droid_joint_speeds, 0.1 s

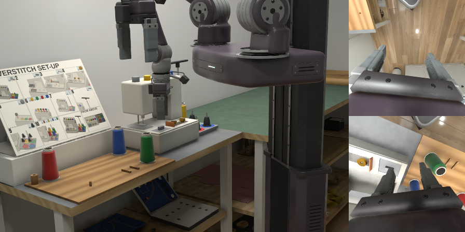R joints 55 48 23 130 0 -22 -31, 187 -366 159, 1 -1 -100, 40 92 0, 58. L joints -1 12 0 124 0 44 25, 374 181 433, 0 0 -100, -40 92 0, 94. Torso joints 941. Base. Camera 582 1254 537, -26 -94 -23, -96 27 -3

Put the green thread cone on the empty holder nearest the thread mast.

[-1.01, 0.04, 0.21, 0.01, 0.03, -0.60, 0.98, 0.38, 0.00, 0.00, 0.00, 0.00, 0.00, 0.00, 0.00, 0.00, 0.000, 0.000, 0.000, 0.00]
